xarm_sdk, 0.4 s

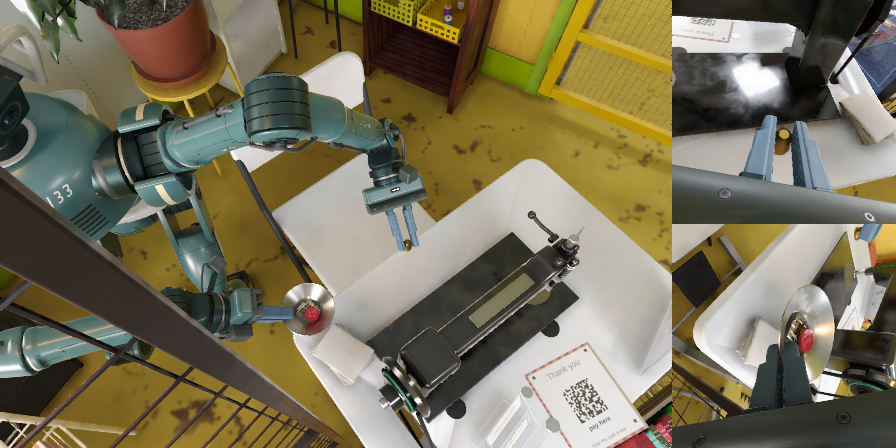R 343 356 907, 3 76 -65, 2 65 76, 3. L 265 614 905, 83 5 -55, 5 -100 -2, 16. Camera 613 447 1768, -44 5 -90, 24 97 -7
right.set_servo_cartesian([342.7, 356.1, 907.1, 130.4, 0.4, 178.0])
right.set_gripper_position(27)
left.set_servo_cartesian([265.0, 613.8, 905.0, -178.0, -56.3, 1.0])
left.set_gripper_position(122)

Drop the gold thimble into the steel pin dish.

right.set_servo_cartesian([342.5, 355.9, 907.8, 130.1, 0.4, 178.0])
right.set_gripper_position(3)
left.set_servo_cartesian([300.5, 492.4, 950.8, -179.0, -55.0, -31.3])
left.set_gripper_position(67)
